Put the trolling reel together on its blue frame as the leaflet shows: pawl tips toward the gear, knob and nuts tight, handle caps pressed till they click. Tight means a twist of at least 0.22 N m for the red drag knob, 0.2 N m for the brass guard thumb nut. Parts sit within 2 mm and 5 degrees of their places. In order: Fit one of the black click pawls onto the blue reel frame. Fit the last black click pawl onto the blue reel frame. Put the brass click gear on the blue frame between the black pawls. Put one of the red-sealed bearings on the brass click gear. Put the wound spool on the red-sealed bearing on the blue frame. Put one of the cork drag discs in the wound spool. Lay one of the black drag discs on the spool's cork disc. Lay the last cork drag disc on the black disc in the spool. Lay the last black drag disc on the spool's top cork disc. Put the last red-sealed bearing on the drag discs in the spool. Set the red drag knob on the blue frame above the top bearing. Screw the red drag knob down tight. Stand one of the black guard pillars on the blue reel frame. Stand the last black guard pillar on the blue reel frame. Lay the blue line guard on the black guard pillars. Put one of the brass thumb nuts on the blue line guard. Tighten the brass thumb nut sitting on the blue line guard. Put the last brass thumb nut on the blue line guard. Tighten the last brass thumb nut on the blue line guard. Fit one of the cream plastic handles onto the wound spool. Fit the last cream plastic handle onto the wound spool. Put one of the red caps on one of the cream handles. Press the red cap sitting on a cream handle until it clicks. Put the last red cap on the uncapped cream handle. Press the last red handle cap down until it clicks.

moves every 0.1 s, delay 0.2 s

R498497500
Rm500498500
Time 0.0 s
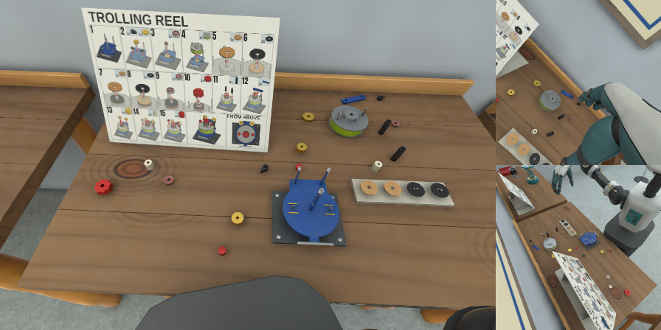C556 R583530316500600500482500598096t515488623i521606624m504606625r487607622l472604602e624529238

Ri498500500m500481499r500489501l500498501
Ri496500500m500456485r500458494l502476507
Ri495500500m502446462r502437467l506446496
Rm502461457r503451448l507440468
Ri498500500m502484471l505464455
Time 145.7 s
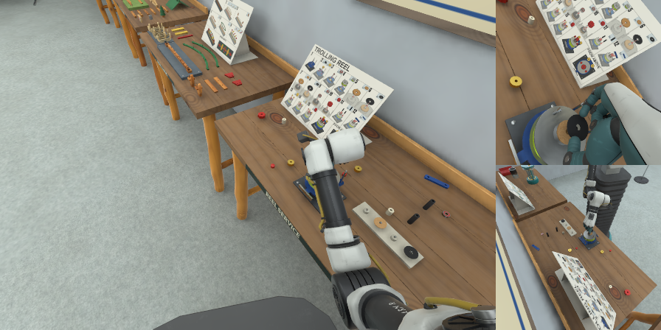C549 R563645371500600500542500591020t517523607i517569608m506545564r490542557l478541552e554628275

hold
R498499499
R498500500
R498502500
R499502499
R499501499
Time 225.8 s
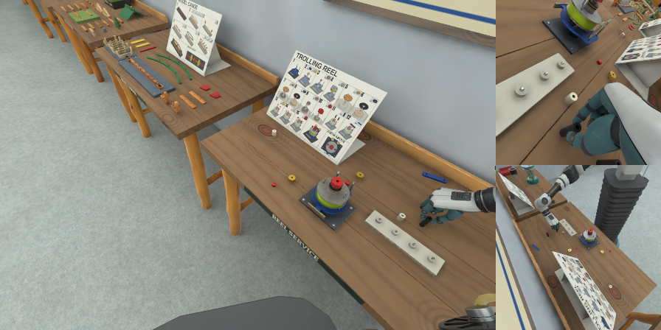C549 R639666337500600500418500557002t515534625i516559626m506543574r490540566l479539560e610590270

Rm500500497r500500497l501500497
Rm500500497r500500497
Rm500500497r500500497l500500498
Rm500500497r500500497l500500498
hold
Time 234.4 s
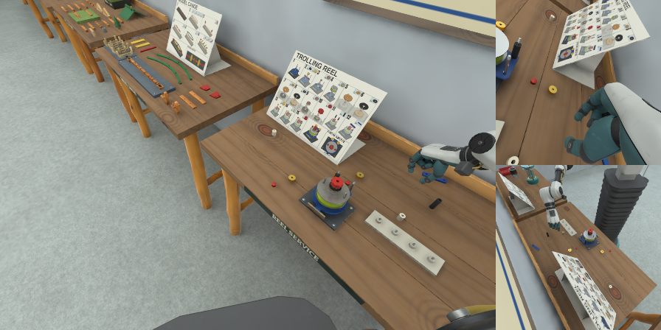C549 R631641359499600502467498594015t515526624i515568626m507543574r490540566l479540559e620572261

R543524489499513499500
R533529491499510499500
R519527494499506499500
R505521497500503499500
R498511499500501499500
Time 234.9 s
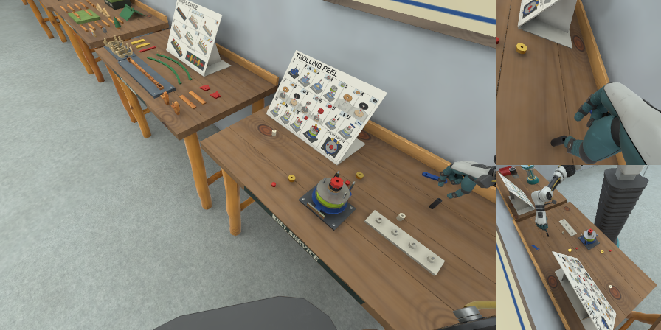C549 R654654354500600500489500599015t515526624i515568626m507543574r490540566l479540559e614586266

hold
hold
R498498499
hold
R498498499
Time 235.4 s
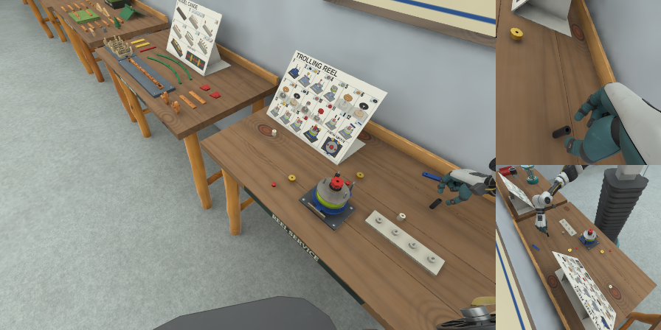C549 R655659353500600500491500600015t515526624i515568626m507543574r490540566l479540559e612588268

R498502499
R497509499
R496513499
R497512499
R498509498
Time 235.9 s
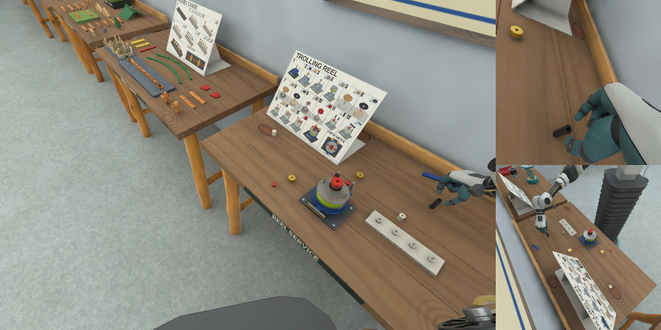C549 R655661354500600500491500600015t515526624i515568626m507543574r490540566l479540559e611590269

R498505498
R497502498
hold
hold
hold
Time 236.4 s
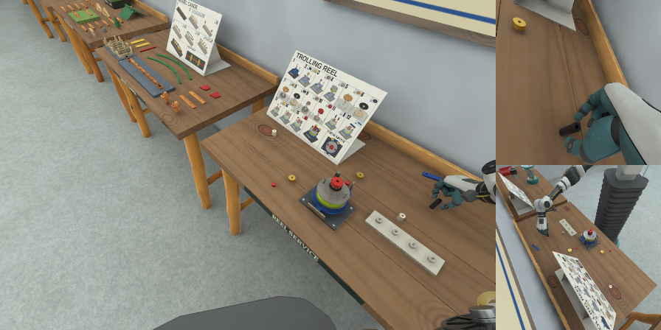C549 R655666354500600500491500600015t515526624i515568626m507543574r490540566l479540559e608592273

hold
hold
R497496498
hold
R497497498
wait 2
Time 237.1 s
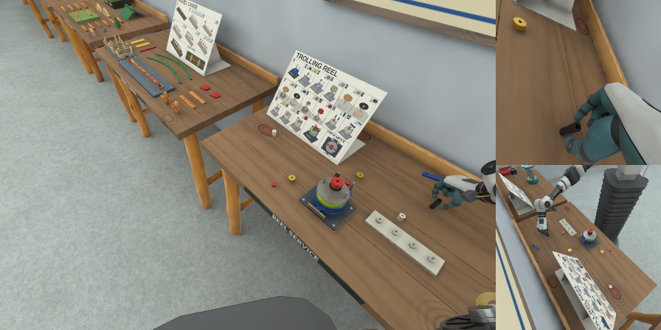C549 R655666353500600500491500600015t515526624i515568626m507543574r490540566l479540559e608592272

Rt500505500i500494500
hold
Rt500505500i501494500
Rt500504500i501494500
Rt500504500i501494500
Rt500504500i500495500
Rt500502499i500497499
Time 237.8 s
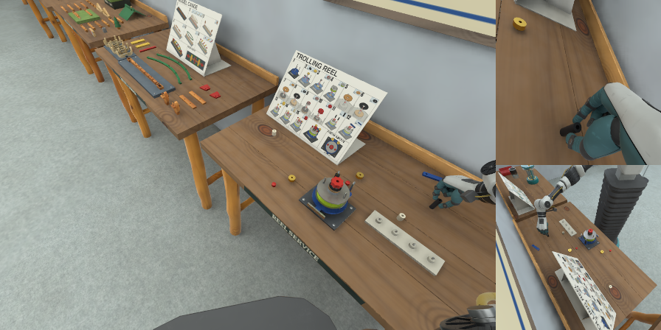C549 R655666353500600500491500600005t515532624i516561626m507543574r490540566l479540559e608592272

Rt500506498i501493497m500500499r500500498l500500499
Rt501510497i502489496m500500497r500500497l500500497
Rr500500497
Rt501511497m500500497r500500497l501500498
Rm500500497r500500497l501501498
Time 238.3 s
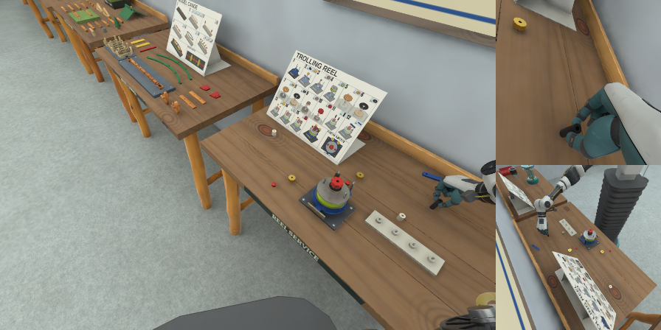C549 R655666353500600500491500600003t515533624i516558625m507544573r490540564l479540558e608592272

Rm500500497r500500497l501501498
hold
Rt501510497m500500497r500501497l500500498
hold
R498496498m500500497r500501497l500500498
R498494498
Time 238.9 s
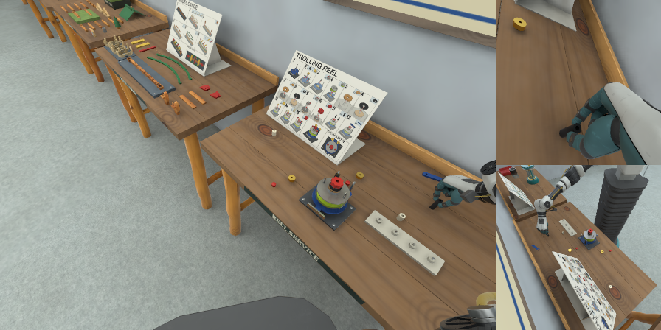C549 R655666353500600500491500600002t515534624i516558626m507544567r490540560l479541554e608592272

R498490498m500501497r500501499l500501499
R497487499
R490483502
R481480505r499501499
R468478510
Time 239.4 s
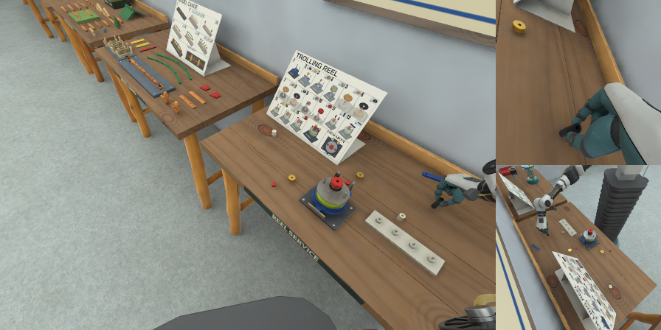C549 R654663354500600500491500600003t515534624i516558626m507545563r490541557l478541551e611590268

R457476513
R451477516
R450478516
R449478514
R449479510
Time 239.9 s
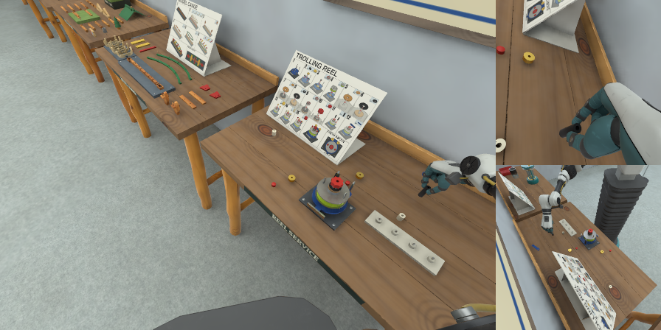C549 R636652360501600500491500600003t515534624i516558626m507545563r490542556l478542551e615587261

R449479506500500501500
R448479502
R447478498
R448479495
R449481493
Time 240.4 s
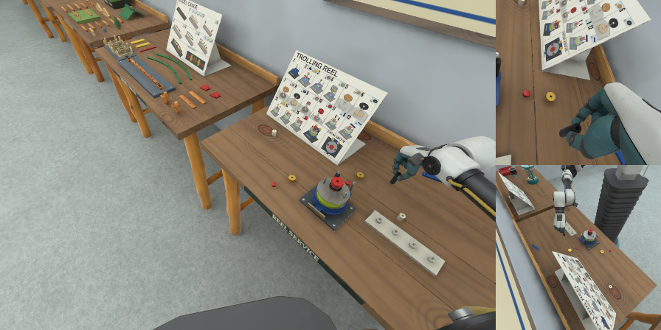C549 R610642364500600500491500600003t515534624i516558626m507545563r490542556l478542551e615587259

R450483492
R456487493
R466493494
R479502496
R490509499
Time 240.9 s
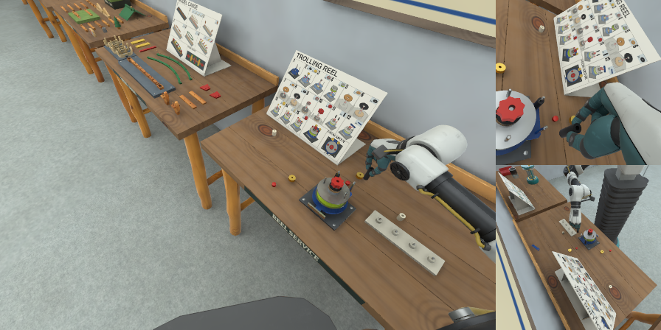C549 R586634360500600500491500600003t515534624i516558626m507545563r490542556l478542551e610597259

R497508500
hold
hold
hold
hold
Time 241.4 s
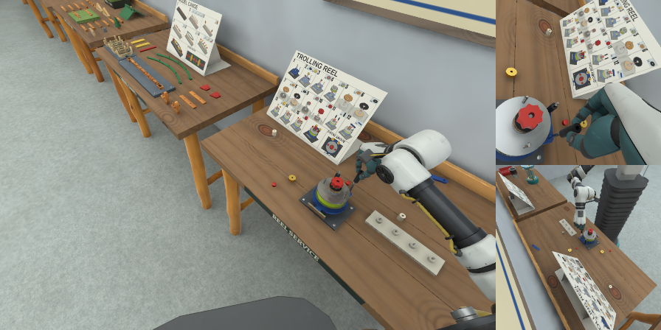C549 R582637360500600500491500600003t515534624i516558626m507545563r490542556l478542551e606602259

R499499500
R500500501
R500500502
hold
hold
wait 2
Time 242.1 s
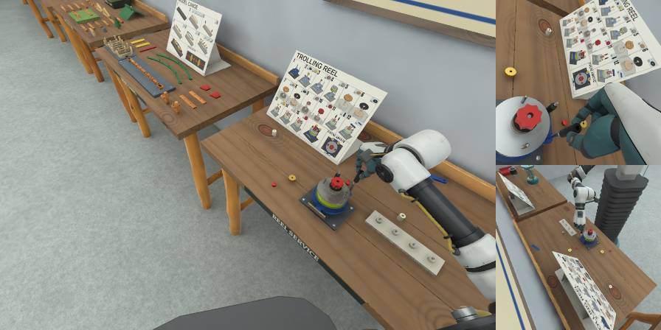C549 R583637360500600500491500600003t515534624i516558626m507545563r490542556l478542551e606603259

R498501500501500500500
R498503500
R498503500
R499502500
R499501500
R499501500
R499502500
